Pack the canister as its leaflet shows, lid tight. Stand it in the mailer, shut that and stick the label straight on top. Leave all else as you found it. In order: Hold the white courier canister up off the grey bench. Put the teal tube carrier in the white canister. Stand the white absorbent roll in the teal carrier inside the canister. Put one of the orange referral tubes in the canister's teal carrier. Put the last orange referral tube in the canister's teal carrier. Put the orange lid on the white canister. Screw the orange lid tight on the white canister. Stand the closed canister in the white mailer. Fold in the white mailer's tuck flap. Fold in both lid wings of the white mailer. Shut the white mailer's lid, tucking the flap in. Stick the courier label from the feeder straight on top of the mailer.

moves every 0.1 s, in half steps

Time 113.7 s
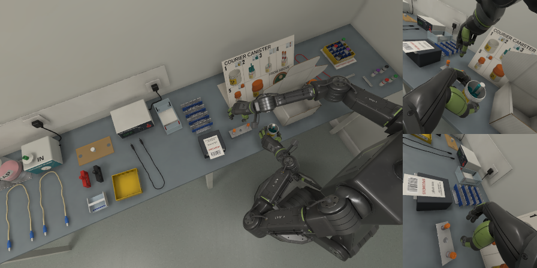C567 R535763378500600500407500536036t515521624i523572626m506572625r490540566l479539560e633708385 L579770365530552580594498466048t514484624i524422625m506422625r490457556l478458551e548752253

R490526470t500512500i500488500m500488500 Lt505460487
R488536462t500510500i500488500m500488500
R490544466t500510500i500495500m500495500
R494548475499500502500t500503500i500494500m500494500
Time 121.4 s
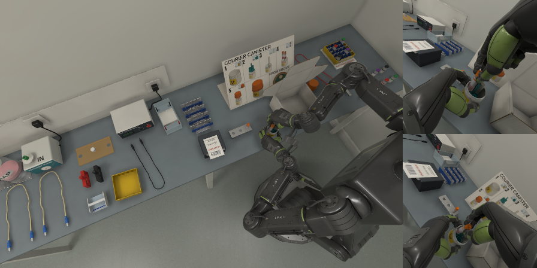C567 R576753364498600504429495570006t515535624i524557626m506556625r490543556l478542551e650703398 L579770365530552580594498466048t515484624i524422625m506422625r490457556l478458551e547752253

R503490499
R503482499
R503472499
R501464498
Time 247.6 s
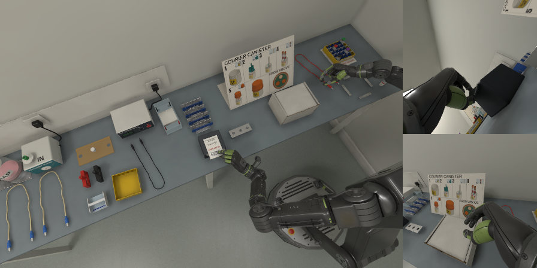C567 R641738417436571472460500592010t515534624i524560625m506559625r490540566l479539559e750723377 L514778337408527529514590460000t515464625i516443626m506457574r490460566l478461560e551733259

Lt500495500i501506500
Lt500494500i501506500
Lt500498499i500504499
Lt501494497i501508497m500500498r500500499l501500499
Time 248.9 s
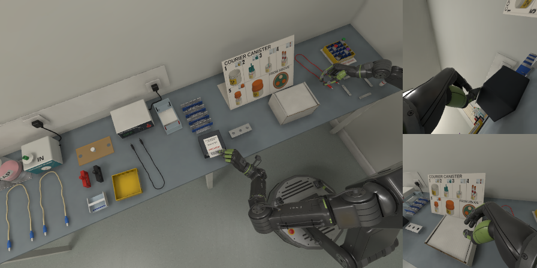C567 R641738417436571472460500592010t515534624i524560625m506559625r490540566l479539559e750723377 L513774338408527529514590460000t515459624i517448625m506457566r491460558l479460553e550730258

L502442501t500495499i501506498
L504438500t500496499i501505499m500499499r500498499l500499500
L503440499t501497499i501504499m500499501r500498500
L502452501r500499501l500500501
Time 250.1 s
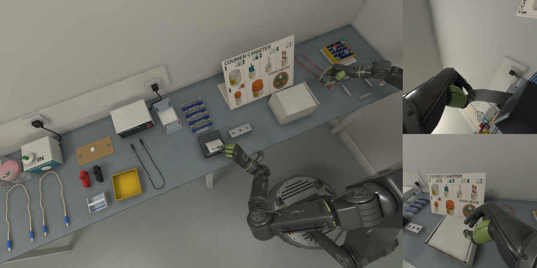C567 R640739417436571471460500591010t515534624i524560625m506559625r490540566l479539559e749724377 L514757338408527529514591460000t515460624i517448626m506456566r490458559l478459554e546721253

R470538484 L525468517502508504500
R464546483501500503500 L540464531503516507500e495490509
R472542485 L558468543506528509500
R483532490 L576472553507536511500
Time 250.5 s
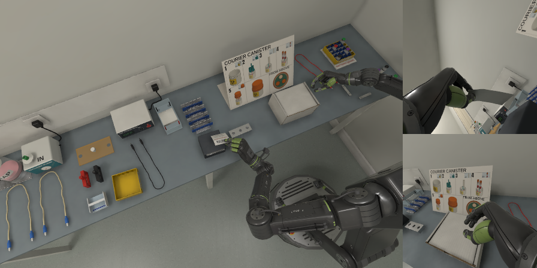C567 R633748414435571471460500591010t515534624i524560625m506559625r490540566l479539559e744729376 L522750346412522541505592462000t515460624i517448626m506456566r490458559l478459554e545719254

R494516494 L587478557503540514500t501496499i500504498
L593480559501542514500t501494498i500505498
L596482558499540513500t501493498i501506498m500500499r500500499l500500499
L596482561497540512500i501508497m500500498r500499498l500499498
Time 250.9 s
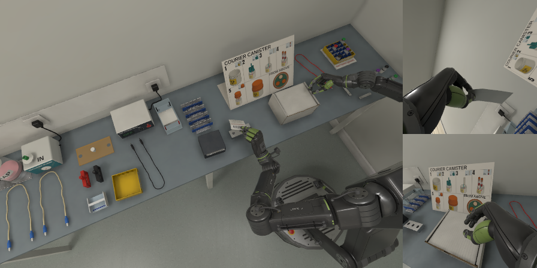C567 R632751413435571472460500592010t515534624i524560625m506559625r490540566l479539559e743730376 L542746360426513566485592464000t515459624i517448625m506456566r490458559l478459554e546722257

L595482560493540512500t502492497i502509496m500499497e498502529
L595482560491540511500t502491497i502510496r499499498
L595482560492540509500l500500499
L595484560490540508500
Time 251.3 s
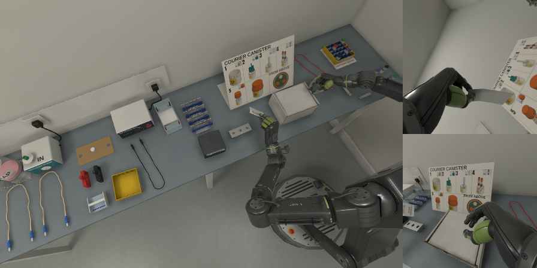C567 R632751413435571472460500592010t515534624i524560625m506559625r490540566l479539559e743730376 L564742374447512584467588467000t515459624i517448625m506455563r490457557l478458552e546724264

L594484562489540507500
L594486562488542504500e500496549
L594488562487542502500
L594492562485542498500
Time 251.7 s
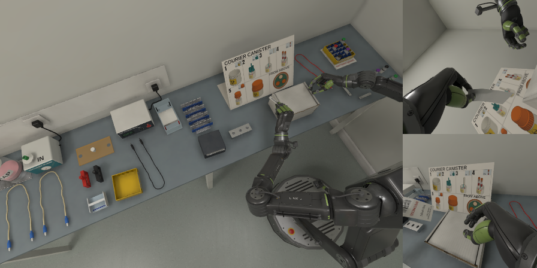C567 R632751413435571472460500592010t515534624i524560625m506559625r490540566l479539559e743730376 L585740388474518595453584471000t515459624i517448625m506455563r489457556l478458551e547724274

L594498562484544495500
L591502558485546493500e515494572
L584508551486542489500e516490573
L575510543487536487500e518490570
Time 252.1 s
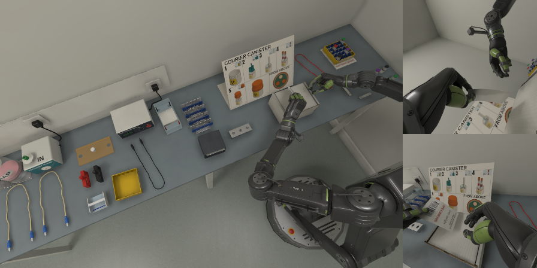C567 R632751413435571472460500592010t515534624i524560625m506559625r490540566l479539559e743730376 L606741401507529595449583478000t515459624i517448625m506455563r489457556l478458551e550723289

L555510529490528489500t502493498i501508497
L536506515494518491500t502494498i501507497
L518502504496508495500t501495499i500506498
Lt501497499i500504499m500501501l501500501
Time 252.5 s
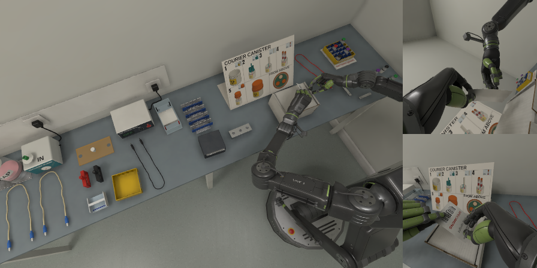C567 R632751413435570472460500592010t515534624i524560625m506559625r490540566l479539559e743730376 L616743406523534591451585481000t515459624i517448625m506455563r489457556l478458551e552722297

Lm500501502r500501501l501501501
Lr500501502l501501502
Lm500500502
hold
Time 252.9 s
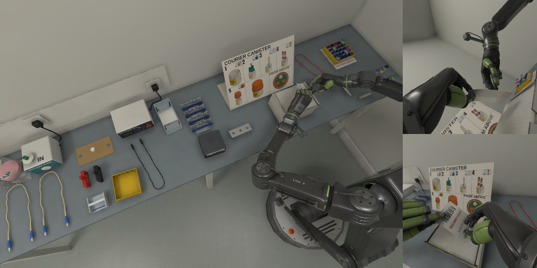C567 R632751413435571472460500592010t515534624i524560625m506559625r490540566l479539559e743730376 L616743406523534591451585481000t515460624i517448625m506456566r490458558l478459553e552722297

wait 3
R499496497
hold
R499498497
hold
L501498498
L501500498
L496506500
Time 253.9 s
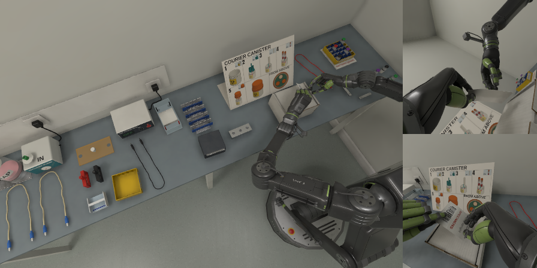C567 R632751413435570472460500592010t515534624i524560625m506559625r490540566l479539559e743731376 L616744406523534591451585481000t515460624i517448625m506456566r490458559l478459553e552722297

L491516499
L483526497
R499498497 L478534494
R495504497 L477534491
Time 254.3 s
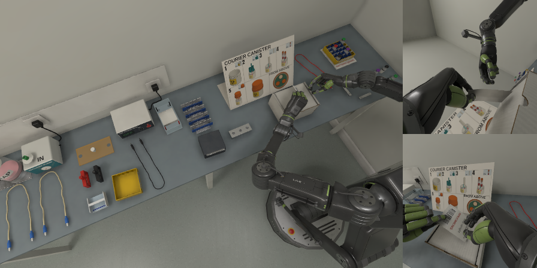C567 R632751413435570472460500592010t515534624i524560625m506559625r490540566l479539559e743731376 L612749405523534591451585481000t515460624i517448625m506456566r490458559l478459553e553723297

R487510494 L477532491
R478520494 L480528490
R472528492 L486524492
R475530492 L491518495
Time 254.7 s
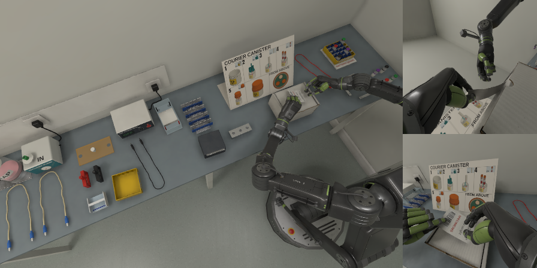C567 R627755412435570472460500592010t515534624i524560625m506559625r490540566l479539559e739733375 L608756404523534591451585481000t515460624i517448625m506456566r490458559l478459553e553724296

R482530491 L495512497
R490528494e488508497
R494522494
R498516496
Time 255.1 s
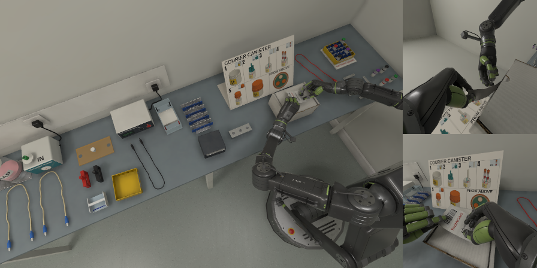C567 R624762411435570472460500592010t515534624i524560625m506559625r490540566l479539559e737736375 L607758404523534591451585481000t515460624i517448625m506456566r490458559l478459553e553725296

R499512497
hold
R501500498
hold
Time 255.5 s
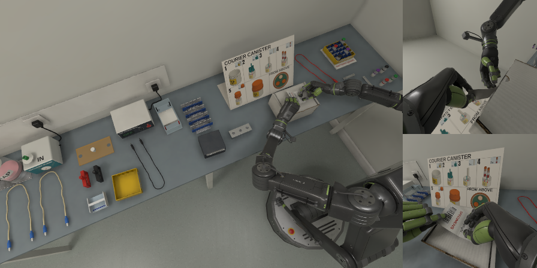C567 R624764411435570472460500592010t515534624i524560625m506559625r490540566l479539559e736736374 L607758404523534591451585481000t515460624i517448625m506456566r490458559l478459553e553725296

hold
hold
R501500498
R501504498
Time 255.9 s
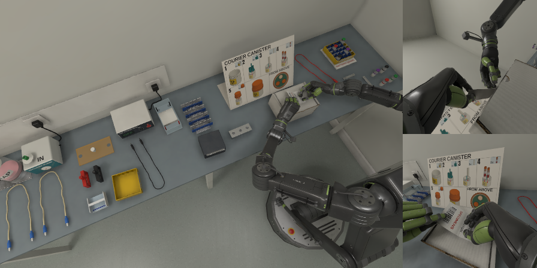C567 R624764411435570472460500592010t515534624i524560625m506559625r490540566l479539559e736737374 L607758404523534591451585481000t515460624i517448625m506456566r490458559l478459553e553725296

R501508498
R501510498
hold
R502508497
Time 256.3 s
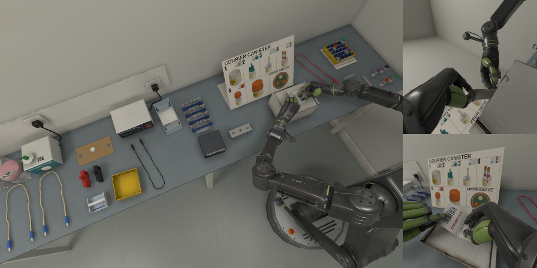C567 R624764411434570472460499592009t515534624i524560625m506559624r490540566l479539559e736737374 L607758404523534591451585481000t515460624i517448625m506456566r490458559l478459553e553725296

hold
hold
R504510498m500501502 Lt500498499i500502499
Rm500502502 Lt500501500i500501500
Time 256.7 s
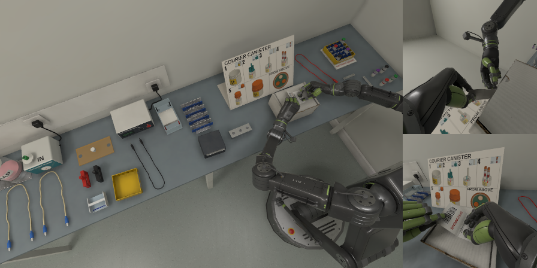C567 R624764411434570472460499592009t515534624i524560625m507558624r490540566l479539559e736737374 L607758404523534591451585481000t515460624i517448625m506456566r490458559l478459553e553725296

R502508497 Lt500502500i500498500
Lt500504500i499495500
R502510497m499503502 Lt500510500i499488500m500500502r500500502l500500501
Lt500512500m500501505r500501504l500500503
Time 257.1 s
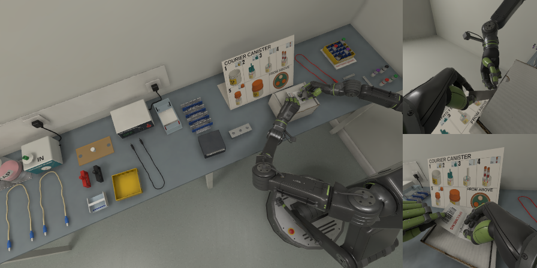C567 R624764411434570472460499592009t515534624i524560625m507558625r490540566l479539559e736737374 L607758404523534591451585481001t515465624i516443625m506456567r490458559l478459554e553725296

Lt500511500i499493500m500501505r500501505
Lt500507500m500501504r500501504
R502510497 Lm500500502r500501503l500500502
Rm499504502 Lt500501500i500499500m500500502r500500502
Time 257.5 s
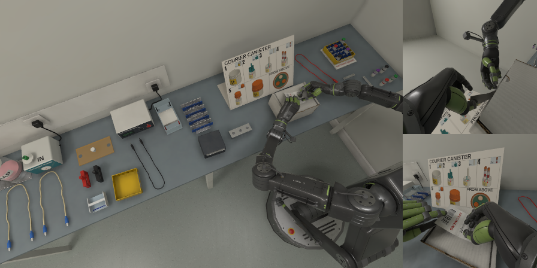C567 R624764411434570472460499592009t515534624i524560625m506558625r490540566l479539559e736737374 L607758404523534591451585481015t515476624i515436625m507457572r490460564l478459557e553725296

L499498497t500499500m500500502
L496498495498500503500t500498500r500500501l501500501
R504508498m500504503 L492498493497500505500t501497500
L490496494499500506500t500496500l500501501
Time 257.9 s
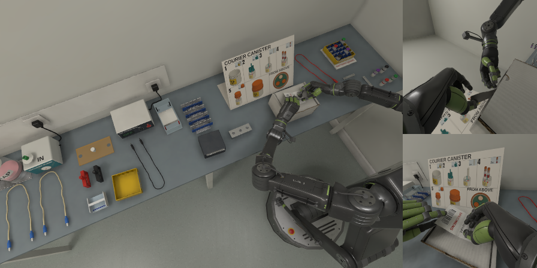C567 R624764411434570472460499592010t515534624i524560625m506559625r490540566l479539559e736737374 L606758403522535591449584480014t516476625i515436625m507457574r490460566l478460558e553724296

L490494494499500506500l500501501
Rm500504502 L490494494498500508500t498497500
L490496494498500508500t497498499
L490498494498500508500
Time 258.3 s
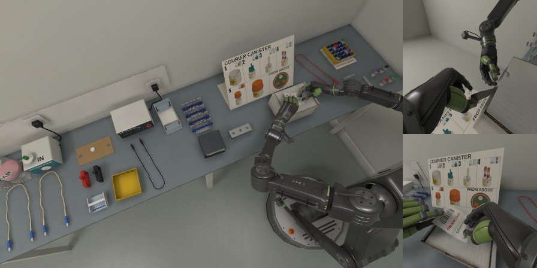C567 R624764411434570472460499592010t515534624i524560625m506559626r490540566l479539559e736737374 L604758402520538590445581479011t517472625i515436625m507457574r490460566l478461559e551722294

L493498496t497499499
Rm500504501 L498498496499500502500t499499500
L501498498
Lt501500501
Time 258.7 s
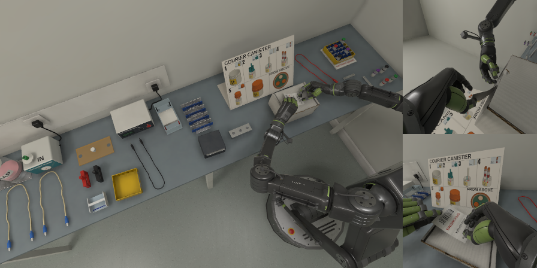C567 R624764411434570472460499592010t515534624i524560625m507560625r490540566l479539559e736737374 L603758402519539590443579478009t514471624i515436625m507457574r490460566l478461559e550721293

hold
hold
L503498499
hold
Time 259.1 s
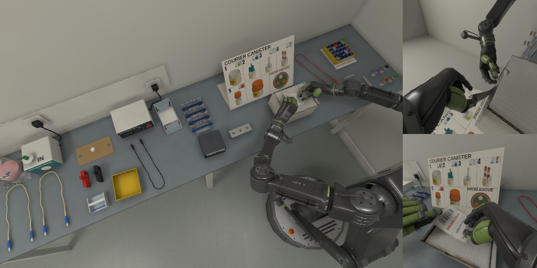C567 R624764411434570472460499592010t515534624i524560625m507560625r490540566l479539559e736737374 L603758402519539590443579478010t515471625i515436625m507457574r490460566l478461559e550721294

Rm499503502 L502498501
hold
hold
R503510499 L503498499
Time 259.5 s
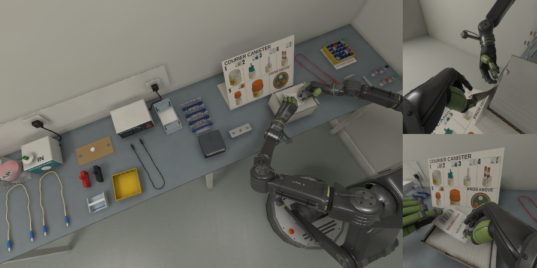C567 R624764411434570472460499592010t515534624i524560625m506560625r490540566l479539559e736737374 L603758402519539590443579478010t515471625i515436625m507457574r490460566l478461559e551721294

L503500499t500494500i500505500
R504508498 L504502500502500492500
L506504501507500485500t500494500i500505500
L506504501508500484500t500494500i501505500
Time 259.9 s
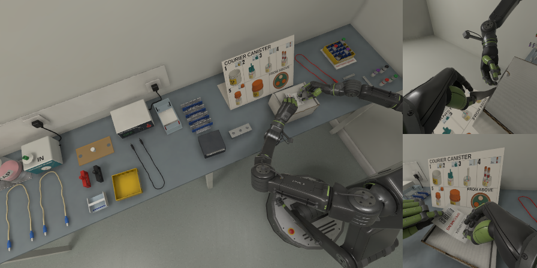C567 R624764411434570472460499592010t515534624i524560625m506560625r490540566l479539559e736737374 L604759402522535591449584480001t515465625i516441626m507457574r490460566l478461559e552723295

L504506500505500484500t500495500i501505500
L504502500503498490500t500495500i501505500
Rm500503501 L503500499t500495500i501505500
Lt500497499i500503499
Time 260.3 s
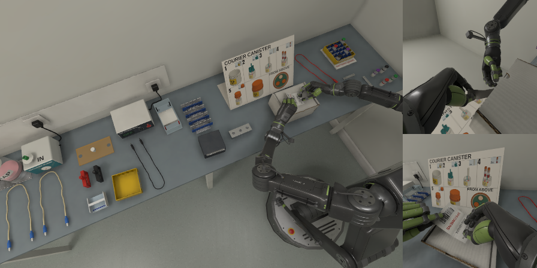C567 R624764411434570472460499592010t515534624i524560625m506560625r490540566l479539559e736737374 L605759402524532592454587482000t515459625i517446626m507457574r490460566l478461559e553726296

R503510499 Lt501493497i501506497m500500499r500500499
Lt501489496i502510496m500500497r500500497l501500497
Rm500502502 Lt501487495i502511496
Lm500500497r500500497
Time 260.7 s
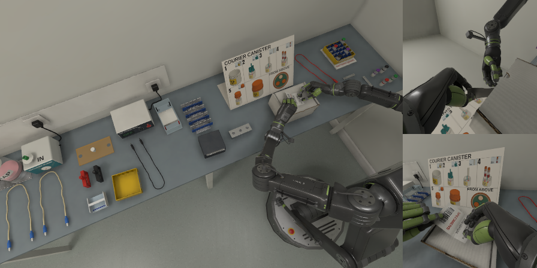C567 R624764411434570472460499592010t515534624i524560625m507559625r490540566l479539559e736737374 L605759403524532592454587482000t516458624i517447625m507457571r490460563l479460557e553726296

R504508498 Lm500500497r500500497l501499498
Lt501489496m500500497l501499498
Rm499503502 Lm500500497r500500497l500500498
Lm500500497l500500498
Lm500500497r500499497l500500498
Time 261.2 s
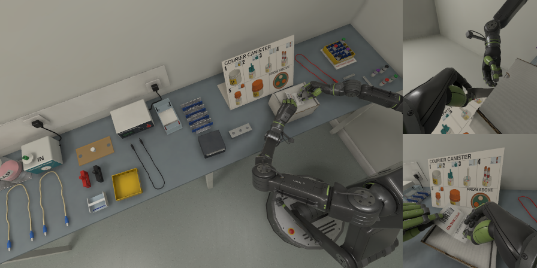C567 R624764411434570472460499592010t515534624i524560625m506559625r490540566l479539559e736737374 L605759403524532592454587482000t515458624i517447625m507457566r490460559l479460553e553726296

hold
L499496497m500499497r500499498l500499498
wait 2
R503496499 Lm500499499r500499499
R507494500
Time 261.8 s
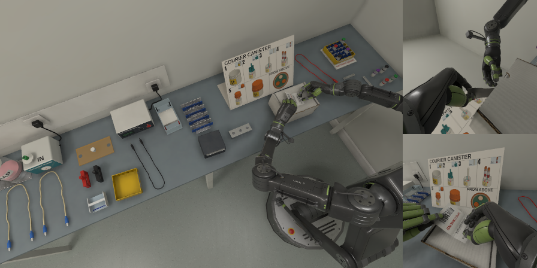C567 R624764411435570472460499592010t515534624i524560625m506560626r490540566l479539559e736737374 L604759403524532592454587482000t516458624i517447625m507455563r490459557l478459551e553726296

R517494503
R525496506m500501499 Lr499498499
R524500507m501499499 L502498497
R517504503m501498499 L502498497
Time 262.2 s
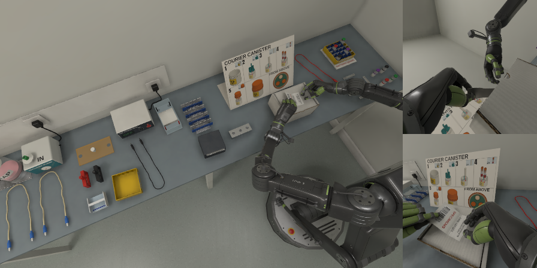C567 R628764413435570472460500592011t515534624i524560625m506562626r490540566l479539559e739736374 L604759403523532592454587482000t515458624i517447625m507455563r490457556l478459551e553726295

R509504501
Rm500498499
hold
hold
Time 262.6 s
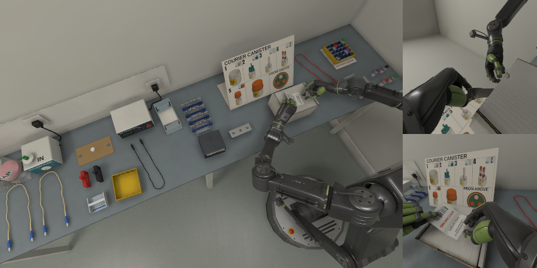C567 R629764413435570472460500592010t515534624i524560625m507560625r490540566l479539559e740736373 L604759402523532592454587482000t515458624i517447625m507455563r489457556l478459551e553726295

R501502498m499499500
R501504498
R502506497
hold
R504508498
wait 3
L503496499
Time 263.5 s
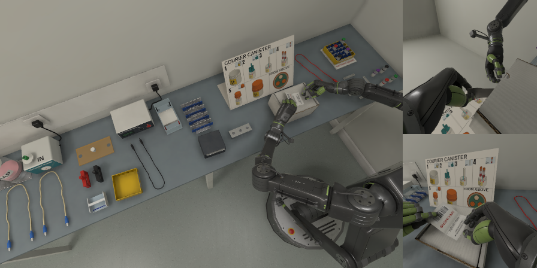C567 R628764413434570472460499592010t515534624i524560625m506559625r490540566l479539559e740736373 L604759402524532592454587482000t515458624i517447625m507455563r489457556l478459551e553726295

L505492499
R504506498 L507488500
L506488501
L506488501
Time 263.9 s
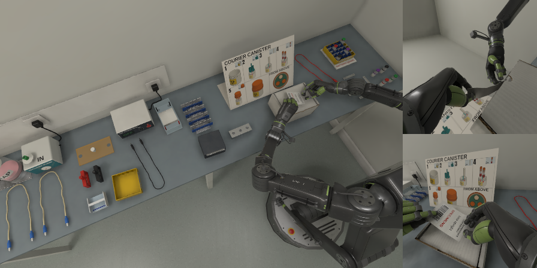C567 R629764413434570472460499592010t515534624i524560625m506559625r490540566l479539559e740736373 L605757403523532592454587482000t515458624i517447625m507455563r489457556l478459551e553725295

Rm500500501 L507488500
L506488501
L506488501
L507488500
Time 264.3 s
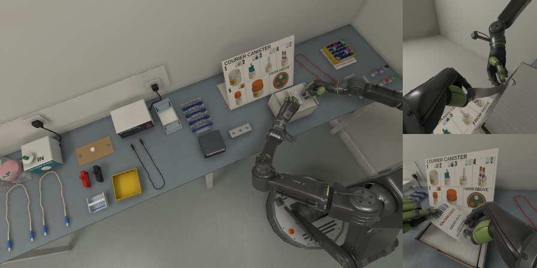C567 R629764413434570472460499592010t515534624i524560625m507559625r490540566l479539559e740736373 L606755403524532592454587482000t515458624i517447625m507455563r489457556l478459551e553725295

Rm499501500 L507490500
L504488500
L504486500500502500500
L504486500
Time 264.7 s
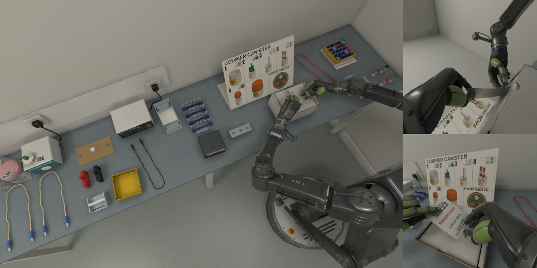C567 R628764413434570472460499592010t515534624i524560625m506559625r490540566l479539559e740736373 L607753403524532592454587482000t515458624i517447625m507455563r489457556l478459551e552724295

L504488500t502490497
L504486500
L503486499
L503486499
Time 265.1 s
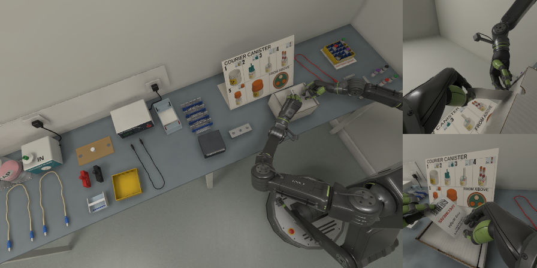C567 R628764413434570472460499592010t515534624i524560625m506559625r490540566l479539559e740736373 L608750404524532592454587482000t515457624i517447625m507455563r489457556l478459551e552723295

Rm500501501 L503486499
L504486500
L504488500
L503488499
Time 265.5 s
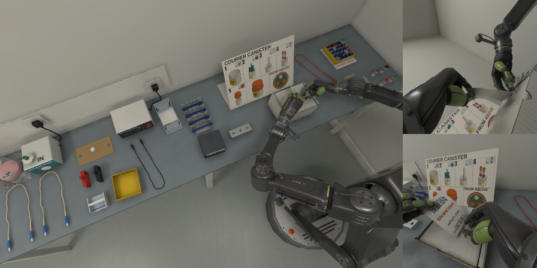C567 R629764413434570472460499592010t515534624i524560625m507559625r490540566l479539559e740736373 L608748404524532592454587482000t515457624i517447625m507455563r489457556l478459551e551722295

L503488499
L503490499
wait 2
Rm499501502
hold
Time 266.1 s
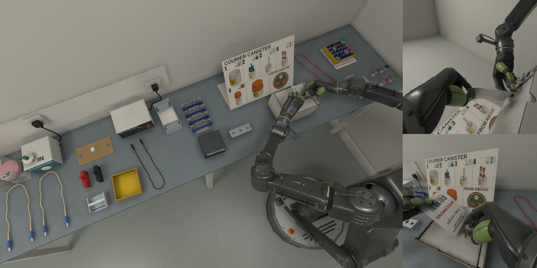C567 R629764413434570472460499592010t515534624i524560625m506559625r490540566l479539559e740736373 L608746404524532592454587482000t515457624i517447625m507455563r489457556l478459551e551721295

R504502498
R504492498
R505478499 L503496499
R504462500m500501500 L505496499
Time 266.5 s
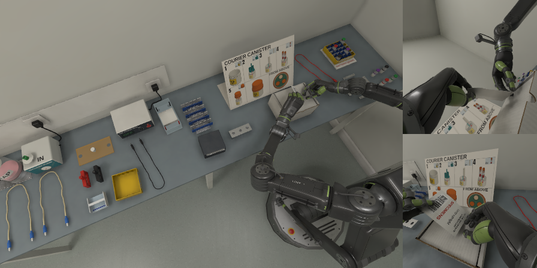C567 R629762413435571472460500592010t515534624i524560625m506560627r490540566l479539559e740735374 L608746404524532592454587482000t515457624i517447625m507455563r489457556l478459551e551721295

R503460499m501499499 L513496501500496500500
R501474498 L523498505500492500500
R501486498m500499499 L529502506500492500500
L531506507500492500500
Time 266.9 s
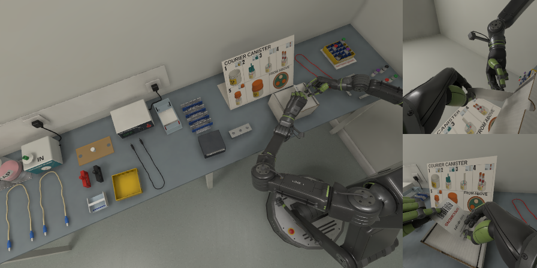C567 R629757413435571472460500592010t515534624i524560625m506559626r490540566l479539559e741733375 L612746405520532593455587480000t515457624i517447625m507455563r489457556l478459551e553725296

L520516505501492503500
L503524499500496504500
L490526494498498508500
R499500497 L487528490495500511500
